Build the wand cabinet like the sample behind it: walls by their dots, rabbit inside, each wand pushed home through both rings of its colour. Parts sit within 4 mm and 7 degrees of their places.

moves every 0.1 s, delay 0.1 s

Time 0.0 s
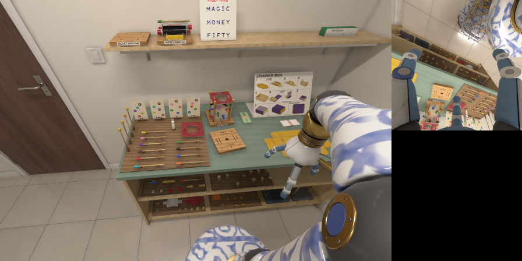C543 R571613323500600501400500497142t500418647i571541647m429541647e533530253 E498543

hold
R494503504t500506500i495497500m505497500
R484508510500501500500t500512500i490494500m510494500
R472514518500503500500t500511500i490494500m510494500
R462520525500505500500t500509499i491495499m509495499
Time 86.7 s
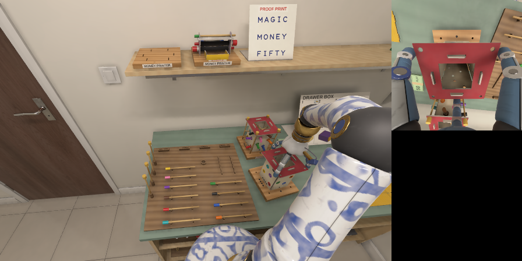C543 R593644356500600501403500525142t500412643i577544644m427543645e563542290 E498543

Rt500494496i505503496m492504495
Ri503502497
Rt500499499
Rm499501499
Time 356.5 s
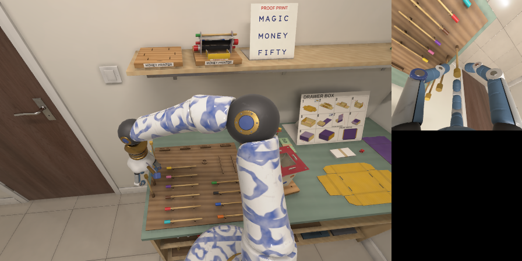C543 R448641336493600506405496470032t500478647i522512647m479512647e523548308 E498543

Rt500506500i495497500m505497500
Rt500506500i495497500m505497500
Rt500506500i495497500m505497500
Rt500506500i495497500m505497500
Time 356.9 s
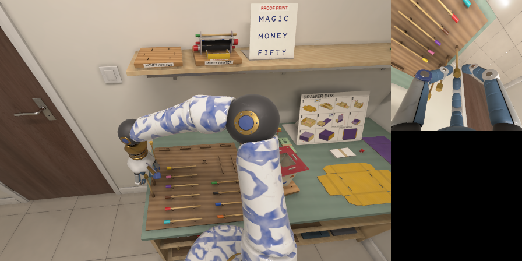C544 R448641336493600506405496470018t500485647i516509647m485509647e524548308 E498543

Rt500506500i495497500m505497500
Rt500502500m503498500
Rt500504497i494496496m506497496
Rt500508495i489494493m511494493
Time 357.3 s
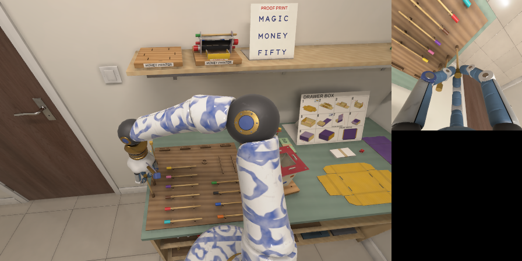C543 R448641336493600506405496470012t500489648i513508648m487507648e524548308 E498543

Rt500512493i485492490m515492490
Rt500511494i486492492m514492492
hold
hold
R500487500
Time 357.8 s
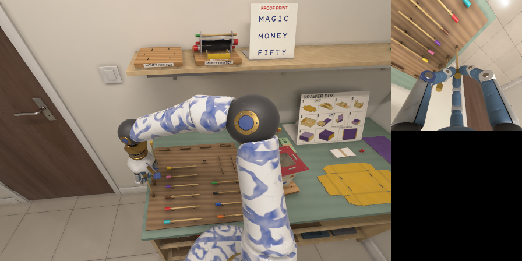C544 R449641336493600506405496470009t500490646i512507646m488506646e524548308 E498543

R501474500e507495494
R506470501e511493492
R515473505e514491489
R532476509
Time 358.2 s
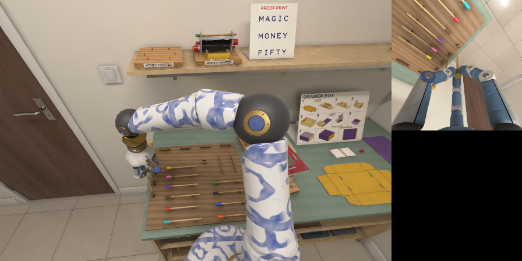C544 R451630337493600507405495470009t500490646i512507647m488506646e528544304 E498543

R548479512499501500500
R558481515
R562482516
R561482516500501499500
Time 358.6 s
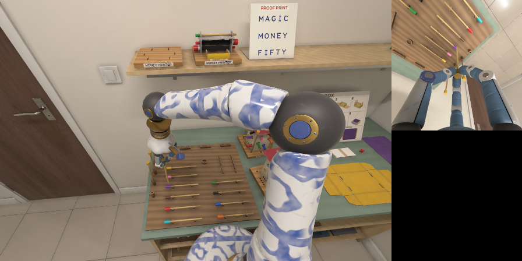C544 R474621343493600506404495471009t500490646i512507647m488506646e541538292 E498543

R562482516e522492471
R563483516e521495476
R563483516499501499500
R562483516
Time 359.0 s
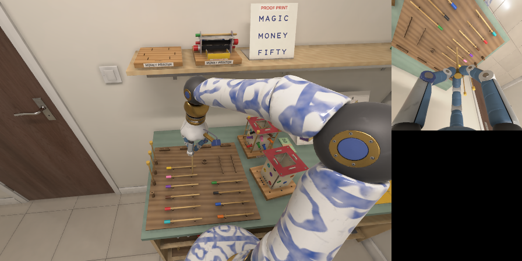C544 R501614351493600506404495472009t500490646i512507647m488506646e550535281 E498543

R562483516500502499500
R563482516
R563483516
R562483516500501500500
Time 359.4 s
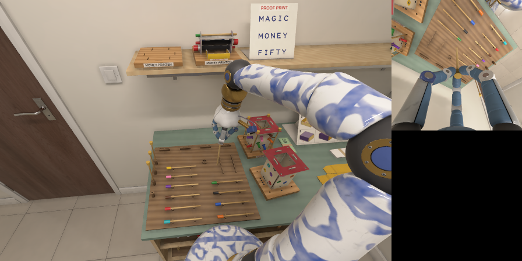C543 R528606357493600507404495474009t500490646i512507647m488506646e559536277 E498543

R563483516
R563483516500501499500
R563484517500502499500e525514512
R562485517e525516515
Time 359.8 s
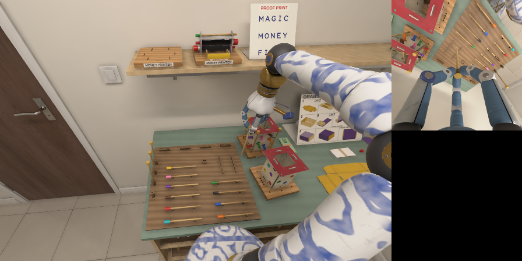C544 R555599364493600507403495475009t500490646i512507647m488506646e570541280 E498543

R564487516500501499500e523518517
R564490515e521519519
R564493514500501499500e520521521
R563498512e519523522
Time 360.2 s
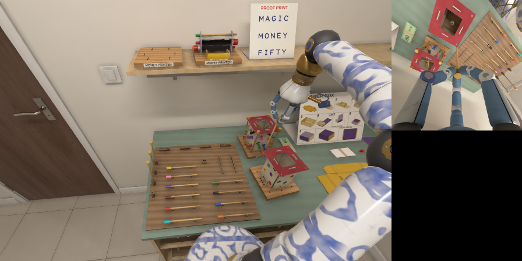C543 R583594371493600507403495477009t500490646i512507647m488506646e579549287 E498543

R557503510500501499500
R543508507
R525511505500501498500
R510507502
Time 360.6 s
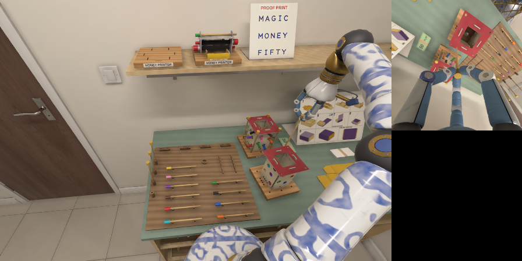C544 R601596373494600507403495478009t500490646i512507647m488506646e584557294 E498543

R503503501
hold
Rt500510495i485493492m514493492
hold
R502501502
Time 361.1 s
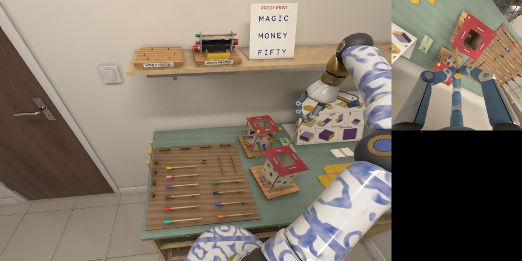C544 R602597374495600507403496478009t500490646i512507647m488507646e585557294 E498543

R504503504
R505504505
R505503504
R503502502
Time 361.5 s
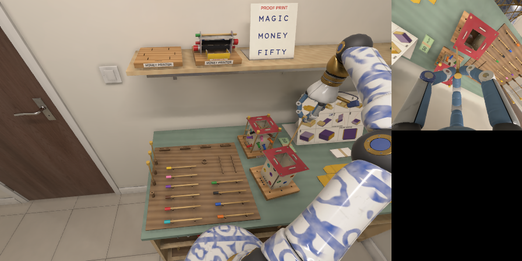C544 R604598375495600507403496478009t500490646i512507647m488507646e585559296 E498543

hold
hold
hold
hold
R500501499
